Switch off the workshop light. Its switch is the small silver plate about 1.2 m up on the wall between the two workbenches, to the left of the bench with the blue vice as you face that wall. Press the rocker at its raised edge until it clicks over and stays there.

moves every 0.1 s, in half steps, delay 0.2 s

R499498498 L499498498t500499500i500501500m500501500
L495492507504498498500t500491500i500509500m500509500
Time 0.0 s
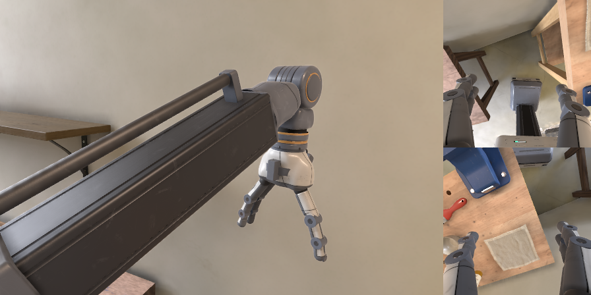C512 R588564303500600499429500571126t500425646i512574647m488574647e572513286 L529557363500600500570500429126t500575645i512426647m488426647e512507347

L489484519510496493500t500488500i500512500m500512500
R497496499 L483474533519492488500t500489500i500511500m500511500
L477466545525490483500t500492500i500511500m500511500
L473460553529488481500t500493500i500511500m500511500
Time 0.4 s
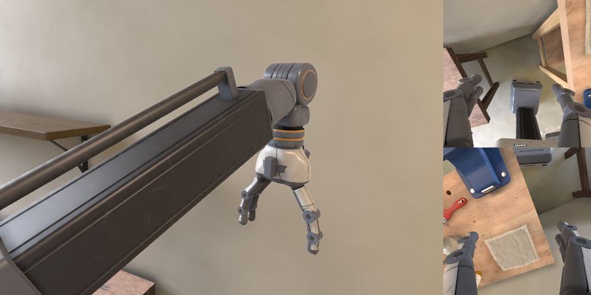C512 R588564303500600499429500571126t500425646i512574647m488574647e572513286 L528555367504600507572502431109t500564646i512437647m488437647e509505347

L471458559532486480500t500494500i500511500m500511500
L472458561534486479500t500494500i500511500m500511500
L470458562534486479500t500494500i500511500m500511500
L470456562534486479500t500493500i500510500m500510500
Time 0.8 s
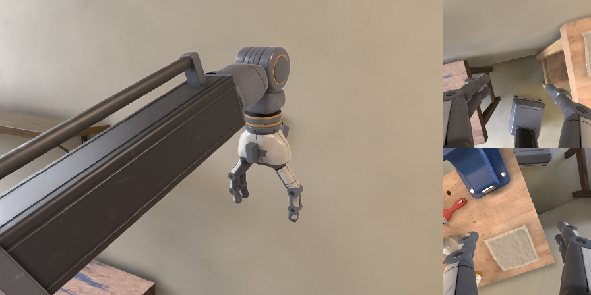C512 R588564303500600499429500571126t500425646i512574647m488574647e572513286 L523547379516594529579505439089t500556646i512450647m488450647e498502345

L470458562534486479500t500492500i500504500m500504500
L472458561532486480500t500491500i500503500m500503500
L472458561532486480500t500495500i500500499m500500499
L472458561534486479500t500496499i500507499m500507499
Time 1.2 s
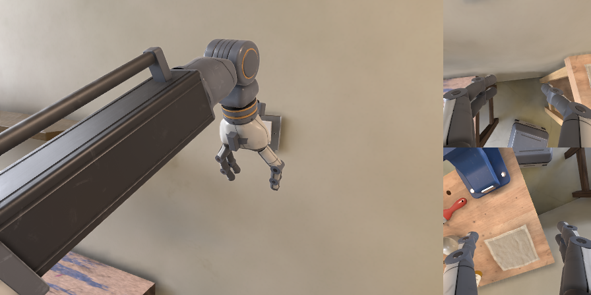C512 R588564303500600499429500571126t500425646i512574647m488574647e572513286 L517539392525582551585506448072t500548646i512458647m488458647e488501344

L472458561534486479500t500500499i500501500m500501500
L472458561534486479500t500499499i500502500m500502500
L472460561534486479500t500497500i500498500m500498500
L474462555531488481500
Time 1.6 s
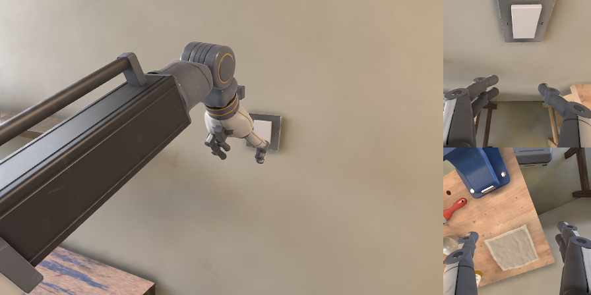C512 R588564303500600499429500571126t500425646i512574647m488574647e572513286 L512530406530564571591504458066t500545645i512461646m488461646e481504345

L479468548527488482500
L483474537521490488500t500499500
L487482524516494492500
L493486512509498496500
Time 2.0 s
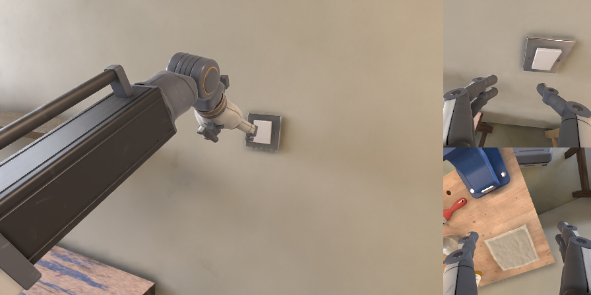C512 R588564303500600499429500571126t500425646i512574647m488574647e572513286 L508524417530547583594501466065t500542645i512460646m488460646e477508347

hold
L497496499
hold
hold
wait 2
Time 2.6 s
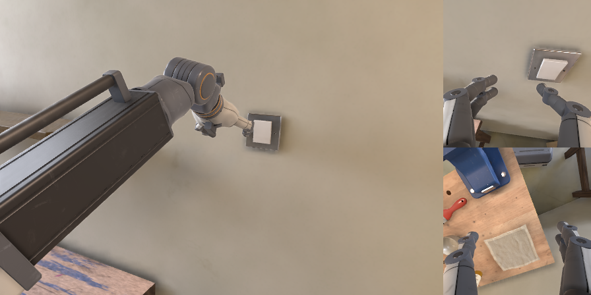C512 R588564303500600499429500571126t500425646i512574647m488574647e572513286 L507522419530543585594500467065t500541645i512460646m488460646e476508348

L498496496
L497494495
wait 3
L513488503
L529480508
L538476515
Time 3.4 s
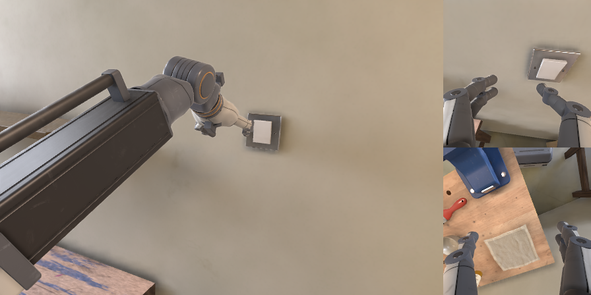C512 R588564303500600499429500571126t500425646i512574647m488574647e572513286 L507522418530543585594500467065t500541645i512460646m488460646e477508348

L536478518
L526484521502500499500
L520490522
L512496519
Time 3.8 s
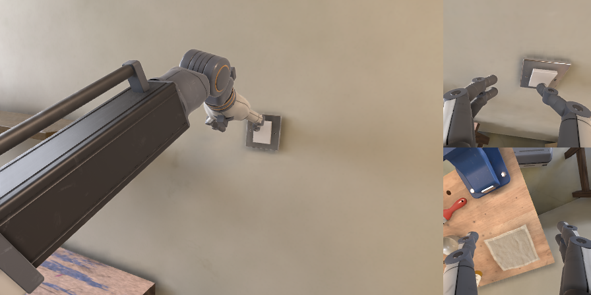C512 R588564303500600499429500571126t500425646i512574647m488574647e572513286 L514518422530543585594500467065t500541645i512460646m488460646e483504352

L507496514
hold
hold
Lt500502501
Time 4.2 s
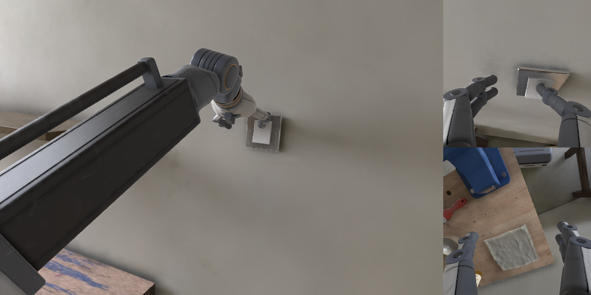C512 R588564303500600499429500571126t500425646i512574647m488574647e572513286 L516517425531542585594500466063t500540645i512460646m488460646e485504355

hold
hold
L493500490t500511500i500492500m500492500
L484500472500496500500t500522500i500484500m500484500
L474498446t500522499i500481500m500481500
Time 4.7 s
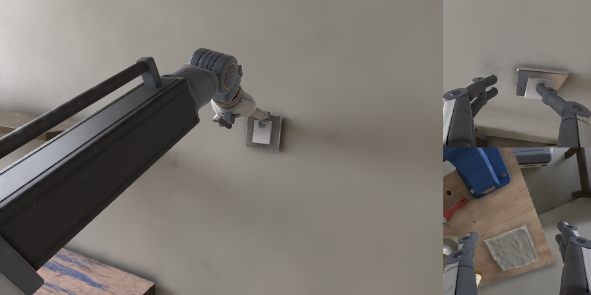C512 R588564303500600499429500571126t500425646i512574647m488574647e572513286 L516517424531542585594500466067t500543646i512458646m488458646e484504354

L464494426t500513500
L458496418t500504500i500493500m500493500
L454498420
L458498427t500499500
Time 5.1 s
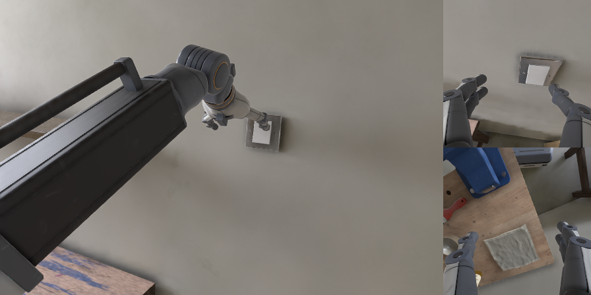C512 R588564303500600499429500571126t500425646i512574647m488574647e572513286 L510518412530542586594500467105t500563645i512440647m488440647e479505342

L462496436
L471496454
L480496468
L489498483
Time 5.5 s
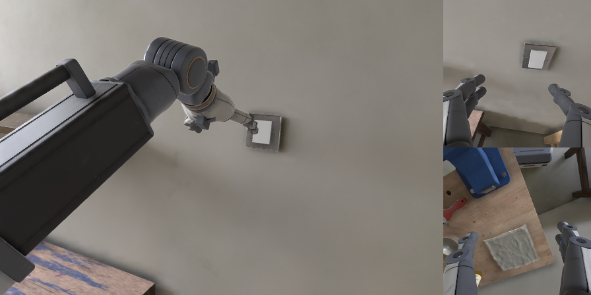C512 R588564303500600499429500571126t500425646i512574647m488574647e572513286 L502518399530542586595500467105t500562645i512439647m488439647e472506330

hold
hold
hold
hold
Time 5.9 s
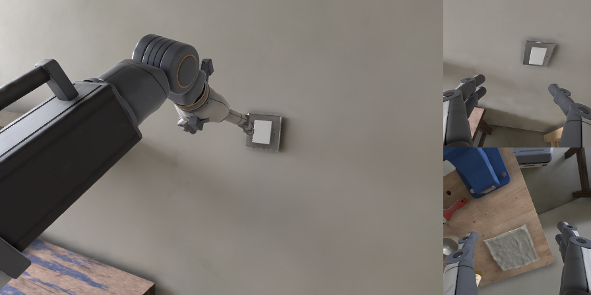C512 R588564303500600499429500571126t500425646i512574647m488574647e572513286 L501518397530542586595500467105t500562645i512439647m488439647e471506328

hold
hold
hold
hold
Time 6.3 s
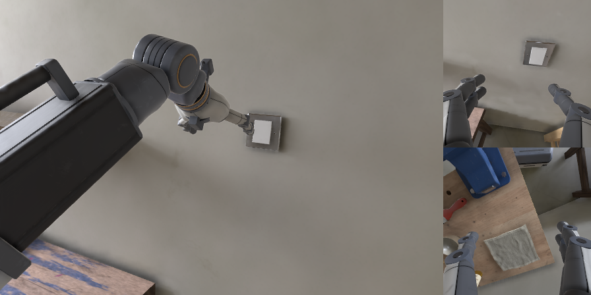C512 R588564303500600499429500571126t500425646i512574647m488574647e572513286 L501518397530542586595500467105t500562645i512439647m488439647e471506328

hold
hold
hold
hold
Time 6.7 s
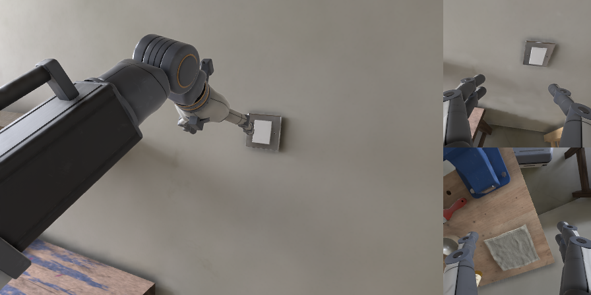C512 R588564303500600499429500571126t500425646i512574647m488574647e572513286 L501518397530542586595500467105t500562645i512439647m488439647e471506328

done
